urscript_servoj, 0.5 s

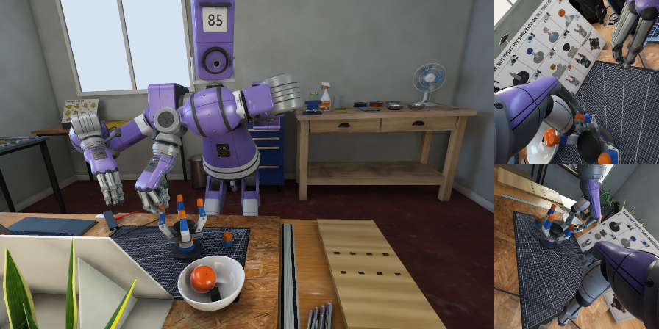R joints 41 61 6 129 81 -84 -9, 416 -258 171, 0 -1 -100, 70 71 -1, 96, tips 15 -12 123, 21 106 124, 4 106 125, -13 107 122. L joints 134 13 -103 101 74 -67 64, 491 -82 165, -13 13 -98, -87 47 18, 8, tips 15 -32 124, 24 -56 126, 6 -55 125, -10 -43 56. Torso joints 359. Base. Camera 1081 223 479, -94 -11 -32, -11 99 -4
servoj([0.7134, 1.0616, 0.1039, 2.2456, 1.4156, -1.4592, -0.1487]) # right
rq_move(0) # right
set_thumb([0.015, -0.012, 0.123]) # right
set_index([0.021, 0.106, 0.124]) # right
set_middle([0.004, 0.106, 0.125]) # right
set_ring([-0.013, 0.107, 0.122]) # right
servoj([2.3338, 0.2262, -1.7989, 1.7638, 1.2934, -1.1655, 1.1185]) # left
rq_move(235) # left
set_thumb([0.015, -0.032, 0.124]) # left
set_index([0.024, -0.056, 0.126]) # left
set_middle([0.006, -0.055, 0.125]) # left
set_ring([-0.010, -0.043, 0.056]) # left
set_torso([0.359])
set_base([0.000, 0.000, 0.0000])

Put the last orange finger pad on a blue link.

rq_move(223) # left
set_thumb([0.015, -0.030, 0.125]) # left
set_index([0.024, -0.059, 0.126]) # left
set_middle([0.005, -0.057, 0.126]) # left
